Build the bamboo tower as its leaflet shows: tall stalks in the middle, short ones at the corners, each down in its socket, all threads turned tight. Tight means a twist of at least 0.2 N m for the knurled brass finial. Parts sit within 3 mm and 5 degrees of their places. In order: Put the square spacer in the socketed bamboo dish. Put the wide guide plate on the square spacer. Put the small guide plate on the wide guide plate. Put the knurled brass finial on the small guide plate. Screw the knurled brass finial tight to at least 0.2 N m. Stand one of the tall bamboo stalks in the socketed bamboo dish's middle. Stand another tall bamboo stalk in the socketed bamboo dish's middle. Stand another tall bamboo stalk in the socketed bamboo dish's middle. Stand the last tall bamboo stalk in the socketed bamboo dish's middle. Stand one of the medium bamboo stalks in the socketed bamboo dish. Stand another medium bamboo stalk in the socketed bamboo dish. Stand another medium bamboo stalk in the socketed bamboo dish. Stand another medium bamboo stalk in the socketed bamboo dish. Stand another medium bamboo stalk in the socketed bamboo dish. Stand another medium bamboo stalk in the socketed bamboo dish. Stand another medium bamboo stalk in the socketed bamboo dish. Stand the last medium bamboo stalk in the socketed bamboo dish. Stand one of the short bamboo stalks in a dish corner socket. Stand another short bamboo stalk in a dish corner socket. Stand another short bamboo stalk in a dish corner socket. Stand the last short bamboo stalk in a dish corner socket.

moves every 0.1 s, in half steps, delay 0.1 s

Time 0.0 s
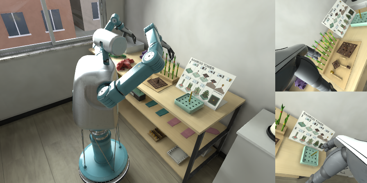C535 R548620524500600500598500522096t515488623i521606624m504606625e524592448 L483627619500600500402500478096t515512623i521394624m504394625e417636623

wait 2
R500502500502500501500
R500502500502498504500
R500504497505496507500
R500506497508496509500e517520488
R498506496510496510500
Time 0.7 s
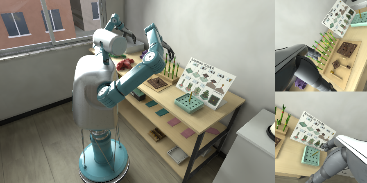C535 R548621524497600502597502523096t515488623i521606624m504606625e525593447 L483627619500600500402500478096t515512623i521394624m504394625e417636623

R499508494510494513500e523528485
R501506493513494516500e527536480
R503508490516494518500e529542480
R506508487517494520500e529546475
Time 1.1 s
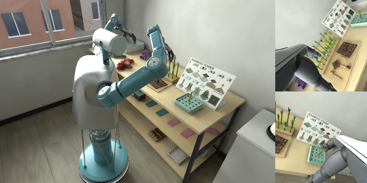C535 R547622523487599510596510527096t515488623i521606624m504606625e530599443 L483627619500600500402500478096t515512623i521394624m504394625e417636623

R508506481519494521500e528552469
R510506475522496521500e528556466
R518506468523498522500e528566460 Le500498500
R523506462526500522500e525572461
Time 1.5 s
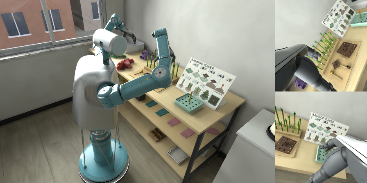C535 R548623520472593522592519533096t515488623i521606624m504606625e536610437 L483627619500600500402500478096t515512623i521394624m504394625e417636623

R527510452526502522500e520578451
R532512443527504520500e513580446
R538514435527506520500e508584447
R543518424529510519500e500588443
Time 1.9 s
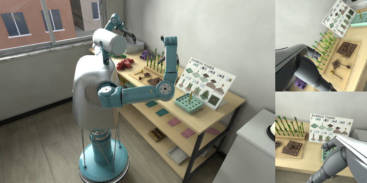C535 R553624511459582540589527536096t515488623i521606624m504606625e540626427 L483627619500600500402500478096t515512623i521394624m504394625e417636623

R546524413529514519500e491588438
R546528400527518515500e482586433
R544534391525520513500e474584431
R540540383521524512500e462580430
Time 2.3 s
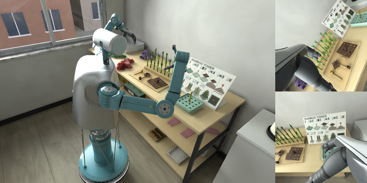C535 R563628494455566560589530534096t515488623i521606624m504606625e539644414 L483627619500600500402500478096t515512623i521394624m504394625e417636623

R536542374518528510500e452574429
R527544367513530506500e443566427
R518546362509532505500e436558426
R508544359503532503500e429546426
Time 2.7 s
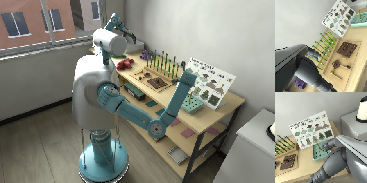C535 R571637468465553577592533520096t515488623i521606624m504606625e529661398 L483627619500600500402500478096t515512623i521394624m504394625e417636623

R497538360498534499500e425534428
R486530364493534496500e421520429
R476522369485532496500
R470512379481528495500
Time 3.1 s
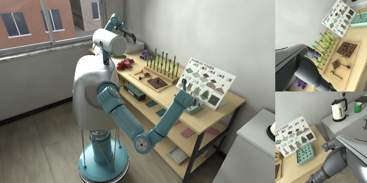C535 R572645438486553584595532496096t515488623i521606624m504606625e513669382 L483627619500600500402500478096t515512623i521394624m504394625e417636623

R466506394478524495500e425486446
R463504410477520494500e427478450
R460502426474516494500e434478458
R463506441474512497500e444480467
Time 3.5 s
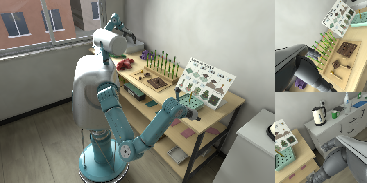C535 R566647414504565576593525474096t515488623i521606624m504606625e497667371 L483627619500600500402500478096t515512623i521394624m504394625e417636623

R466512451474510500500e451482475
R466518456475506502500e454486480
R467520462475504502500e456488484
R468520466476502504500e457488486
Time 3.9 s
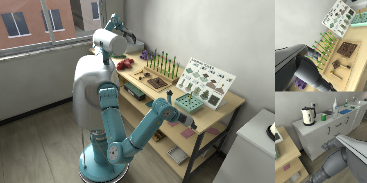C535 R559650402511577562591518463096t515488623i521606624m504606625e486664365 L483627619500600500402500478096t515512623i521394624m504394625e417636623

R469518469476502504500e459486487
R469516469476502504500e461486488
R469514472476502504500e461484488
R471510476478500505500e465482489
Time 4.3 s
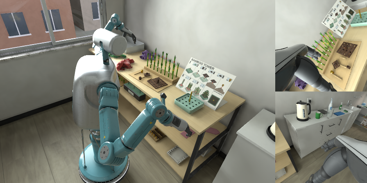C535 R552654395510587548590512458096t515488623i521606624m504606625e477661362 L483627619500600500402500478096t515512623i521394624m504394625e417636623

R472506477478498505500e471478491
R475504480478498505500e475480492
R476504482478498505500e475476492
R479502485478498505500e479476493
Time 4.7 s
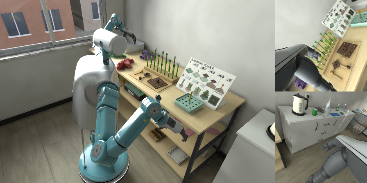C535 R546656389508594533590508457096t515488623i521606624m504606625e470657360 L483627619500600500402500478096t515512623i521394624m504394625e417636623

R480500486479498503500e483476496
R483500489482498503500e483480496
R485500490483498504500e485480496
R485498493483496504500e490480497
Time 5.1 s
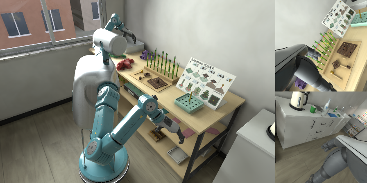C535 R542657386505598518591503458096t515488623i521606624m504606625e466653359 L483627619500600500402500478096t515512623i521394624m504394625e417636623

R487498494486496504500e491482498
R489496494487498503500e491482498
R491498495489498504500e494486498
R493498496490498502500e496488499
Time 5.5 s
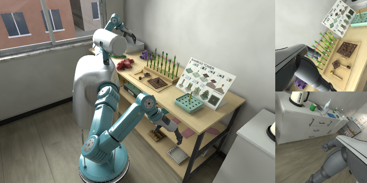C535 R539656384502600507591501459096t515488623i521606624m504606625e464649358 L483627619500600500402500478096t515512623i521394624m504394625e417636623

R494498498492498501500e497488500
R496498499493498502500
R498500499496498502500
R498500499
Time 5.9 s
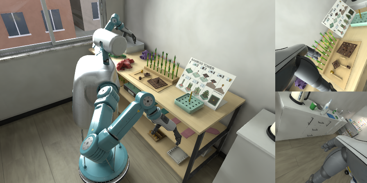C535 R537656383500600501592500461096t515488623i521606624m504606625e463647358 L483627619500600500402500478096t515512623i521394624m504394625e417636623

hold
hold
hold
R500496500 L500496500
R498484499e516506503 L497484500e513494506
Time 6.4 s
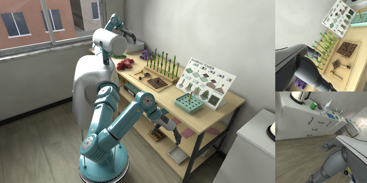C535 R537656383500600500592500461096t515488623i521606624m504606625e463647358 L483627619500600500402500478096t515512623i521394624m504394625e417636623

R497468500e530508504 L496468499e519482508
R500452500e536494504 L497452497e519468505
R500456500e526482503 L498456499e510464503
R500462500e517480504 L500464500500500500500e504466501
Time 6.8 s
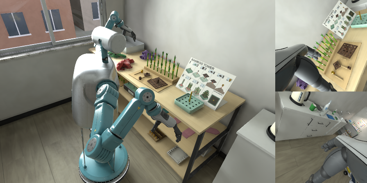C535 R537649383501600501592500461096t515488623i521606624m504606625e468647359 L482620619500600500402500479096t515512623i521394624m504394625e421632624

R500464500e513478503 L502464501e500464500
R502464501e516478506 L503462500e498462499
R502474501e512486507 L504474501e496468499
Re515500510 Le498486499
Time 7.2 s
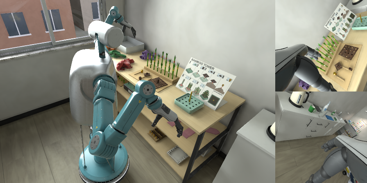C535 R537641383500600500592500461096t515488623i521606624m504606625e472642359 L483612619500600500402500479096t515512623i521394624m504394625e421624624

R502500501
L503502500
hold
hold
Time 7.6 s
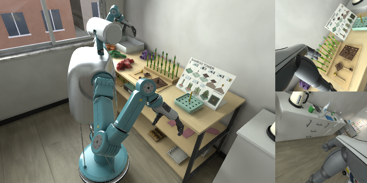C535 R537640383500600500592500461096t515488623i521606624m504606625e474642361 L483611619500600500402500479096t515512623i521394624m504394625e421622624

hold
Li499500500m500508500
Li497500500m500530494
Li495500500m501553474
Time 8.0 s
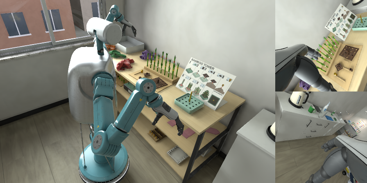C535 R537640383500600500592500461096t515488623i521606624m504606625e474642360 L483611619500600500402500479096t515512623i521394624m504395625e421622624

Li495500500m502552453
Lm501531457
hold
Lm501501492
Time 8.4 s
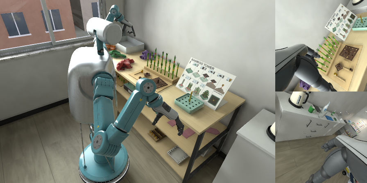C535 R537640383500600500592500461096t515488623i521606624m504606625e474642360 L483611619500600500402500479072t515512623i516395624m505455583e421622624

Lm500500497
Lm500500499
hold
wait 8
R507512495 L504514501t500496501i500509502
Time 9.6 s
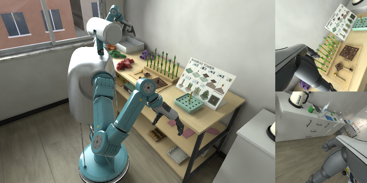C535 R537640383500600500592500461096t515488623i521606624m504606625e474642360 L483611619500600500402500479072t515512623i515395624m506456574e421622624

R510528490e480506499 L510530503497498500500t500491502i500515502
R516546487e466508498 L521548507493496499500t500489501i500516501
R518562484e462516502 L531562510491496498500t500487500i500512500
R517582483e461532509 L541576513487494497500t500490500i500511500
